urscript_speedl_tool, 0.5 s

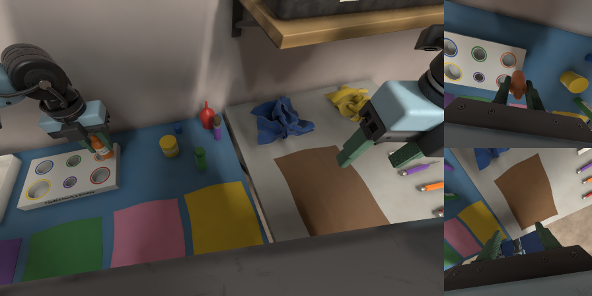R 222 246 148, 0 100 2, 100 0 -1, 70. L -307 402 278, -1 100 -1, 97 1 24, 30. Base. Head -8 56. Camera 478, 0 83 56, 100 0 0

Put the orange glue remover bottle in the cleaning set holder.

speedl(in_tool([0.000, 0.000, 0.000, 0.00, 0.00, 0.00]), a=5) # right
rq_move(92) # right
speedl(in_tool([0.032, -0.057, 0.034, 0.00, 0.01, -0.04]), a=5) # left
rq_move(195) # left
set_base([0.000, 0.000, 0.000])
set_head([0.00, 0.00])
